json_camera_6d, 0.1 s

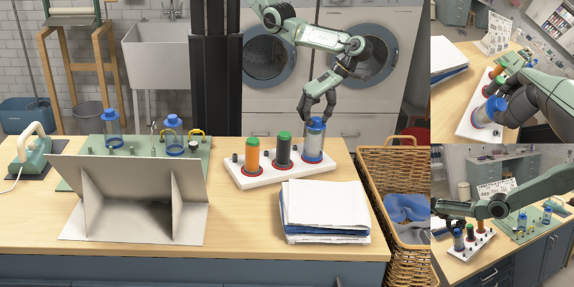R 341 -83 1459, 2 86 50, -99 8 -11, 33, tips 17 29 148, 31 81 150, 8 81 150, -14 52 67. Camera 1725, -2 -86 -51
{"arm": {"position": [0.341, -0.083, 1.459], "rotation": [0.133, 0.496, -0.858, -0.991, 0.082, -0.106], "gripper": 0.033, "thumb": [0.017, 0.029, 0.148], "index": [0.031, 0.081, 0.150], "middle": [0.008, 0.081, 0.150], "ring": [-0.014, 0.052, 0.067]}}

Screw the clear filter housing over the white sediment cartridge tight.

{"arm": {"position": [0.341, -0.082, 1.459], "rotation": [0.159, 0.501, -0.851, -0.987, 0.094, -0.129], "gripper": 0.034, "thumb": [0.018, 0.028, 0.148], "index": [0.031, 0.081, 0.150], "middle": [0.008, 0.081, 0.149], "ring": [-0.014, 0.052, 0.067]}}
